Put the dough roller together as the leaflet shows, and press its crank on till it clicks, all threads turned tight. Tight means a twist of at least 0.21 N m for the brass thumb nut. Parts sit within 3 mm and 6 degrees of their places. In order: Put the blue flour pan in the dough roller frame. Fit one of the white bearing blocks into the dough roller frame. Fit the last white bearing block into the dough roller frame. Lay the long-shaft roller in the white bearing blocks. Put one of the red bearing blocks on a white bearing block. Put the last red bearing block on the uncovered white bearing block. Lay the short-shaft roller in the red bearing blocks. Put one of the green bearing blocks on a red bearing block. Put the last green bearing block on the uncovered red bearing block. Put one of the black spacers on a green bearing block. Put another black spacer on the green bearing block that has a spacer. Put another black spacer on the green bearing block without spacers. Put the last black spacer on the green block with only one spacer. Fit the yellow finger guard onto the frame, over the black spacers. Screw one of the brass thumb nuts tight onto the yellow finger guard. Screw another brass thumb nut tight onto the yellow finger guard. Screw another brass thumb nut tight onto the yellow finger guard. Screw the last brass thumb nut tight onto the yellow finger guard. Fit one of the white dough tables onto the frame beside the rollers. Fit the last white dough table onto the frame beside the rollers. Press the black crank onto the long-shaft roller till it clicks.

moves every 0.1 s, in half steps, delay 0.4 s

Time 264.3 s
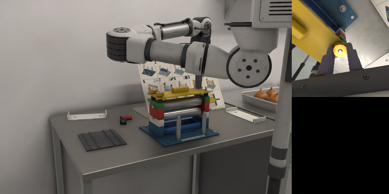C514 R552559520500600500517500599025e483514463

R496500500501530502500e500480494
R496500500501558502500e501470491
R497500499501570502500
R497500499500568500500e501508502
R497500499498546501500
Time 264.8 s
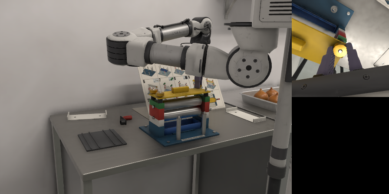C514 R552559520500600499539501592025e483516464

hold
hold
hold
R499500498500502500514
hold
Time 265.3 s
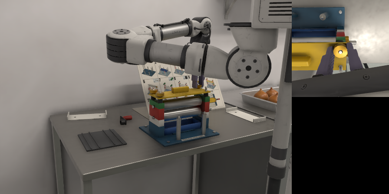C514 R551559520500600500577501563027e483515464

hold
hold
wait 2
R500488500
R501468502
R501458502500498500500e504466499
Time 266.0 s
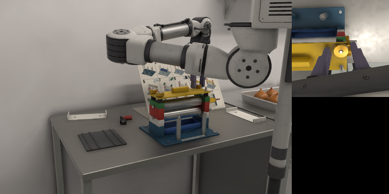C514 R551559520499600500578501563041e483515464

R501462502e505448492
R500474500e506448487
hold
R500498500
hold
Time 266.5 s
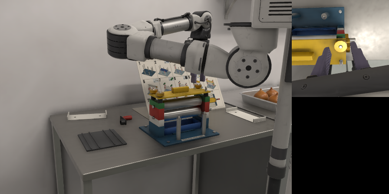C514 R551553520499600500578501563041e483511464

hold
B498498500
B494495499
B488490498
B481484497
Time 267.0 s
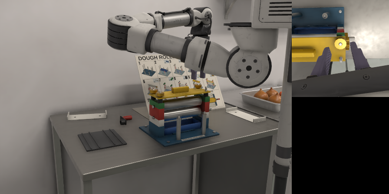C514 R551551520499600500578501563041e484505462

B475478496
B469473495
B465469495
B460465494
B456462494
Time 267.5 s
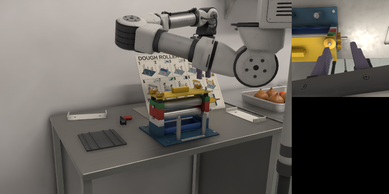C514 R559551523500600500578500563041e490505465

B453460493
B451458493
B450457492
B450456492
B450457492
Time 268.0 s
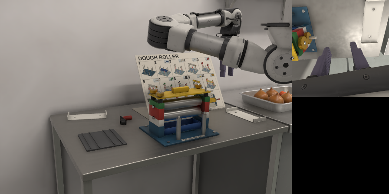C514 R586551535500600500579501561041e514505478

B451458493
B454460493
B457463493
B460466494
B465469495
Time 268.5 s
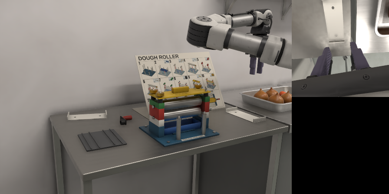C514 R622551550499600499581501559041e548505494

B470474495
B476479496
B481484497
B488489498
B494495499
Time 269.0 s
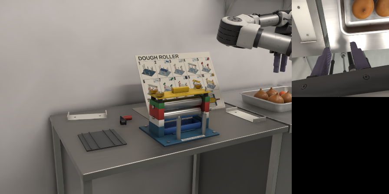C514 R651551561499600500582501557041e577505507

hold
hold
hold
hold
R478496517503502503500
